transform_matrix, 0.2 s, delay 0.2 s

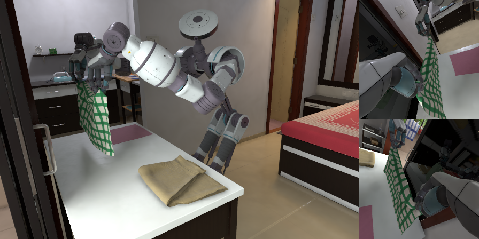R 848 -130 1209, 8 9 -99, 67 73 12, 0, tips 21 53 151, 31 68 154, 6 68 153. L 849 265 1209, 6 -12 -99, -41 90 -13, 0, tips 23 -51 151, 31 -70 154, 6 -67 152. Base. Camera 1135 1309 1394, -51 -80 -30, -84 55 -3
right matrix: -0.739 0.669 0.081 0.848 0.674 0.733 0.089 -0.130 0.001 0.120 -0.993 1.209; gripper: 0.000; thumb: 0.021 0.053 0.151; index: 0.031 0.068 0.154; middle: 0.006 0.068 0.153
left matrix: -0.912 -0.406 0.058 0.849 -0.410 0.904 -0.120 0.265 -0.003 -0.133 -0.991 1.209; gripper: 0.000; thumb: 0.023 -0.051 0.151; index: 0.031 -0.070 0.154; middle: 0.006 -0.067 0.152
base: 0.000 0.000 0.000

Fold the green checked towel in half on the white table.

right matrix: -0.743 0.667 0.057 0.824 0.669 0.740 0.064 -0.131 0.001 0.086 -0.996 1.199; thumb: 0.025 0.081 0.138; index: 0.029 0.049 0.145; middle: 0.006 0.059 0.149
left matrix: -0.911 -0.409 0.045 0.826 -0.411 0.907 -0.091 0.267 -0.003 -0.102 -0.995 1.199; thumb: 0.024 -0.068 0.144; index: 0.029 -0.058 0.149; middle: 0.007 -0.066 0.151
